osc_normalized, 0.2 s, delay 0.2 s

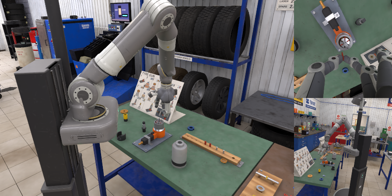R 424 304 165, 0 11 -99, -10 99 11, 0, tips 0 -11 176, 30 97 176, 0 9 178, -30 95 176. Base. Camera 229 -784 752, 8 91 -40, 100 -9 -2

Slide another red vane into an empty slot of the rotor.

[-0.019, 0.012, -0.008, 0.000, 0.002, 0.011, 1.00, 0.000, 0.000, 0.000, 0.000, 0.000, 0.000, 0.000, 0.000, 0.000, 0.000, 0.000, 0.000, 0.000, 0.000, 0.000]
